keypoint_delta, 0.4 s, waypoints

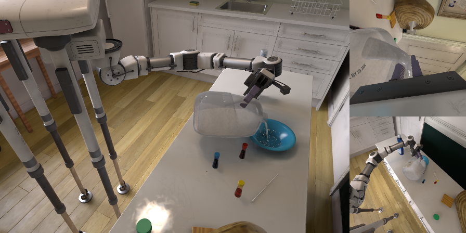R 228 426 592, -61 15 -78, 19 -92 -33, 18. Camera 623, -1 63 77, 100 1 0

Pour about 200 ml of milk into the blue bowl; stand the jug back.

R500499501502479494496513506
